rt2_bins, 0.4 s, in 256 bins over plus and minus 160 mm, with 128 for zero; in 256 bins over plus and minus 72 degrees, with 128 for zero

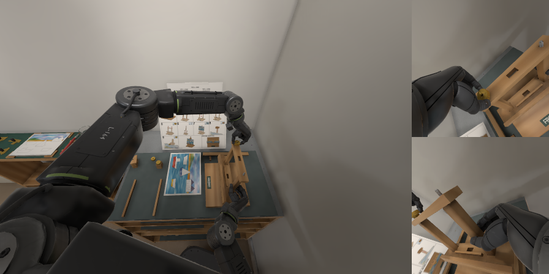R 407 -25 154, 90 36 -23, 32 -93 -20, 15, tips 13 22 105, 18 49 106, 4 50 106, -11 50 102, -23 46 92. L 558 5 262, -7 22 -97, -23 95 23, 11, tips 14 -23 104, 13 -55 105, 5 -37 53, -8 -35 48, -18 -34 44. Base. Head 17 46. Camera 131 23 721, 66 20 -72, 29 -96 0

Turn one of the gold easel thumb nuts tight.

0 128 128 128 128 128 128 254 128 128 128 128 128 128 128 128 128 128 128 128 128 128 128 128 128 128 126 132 109 255 127 140 133 126 115 134 128 128 128 128 127 128 128 127 128 128 128 128 128 128
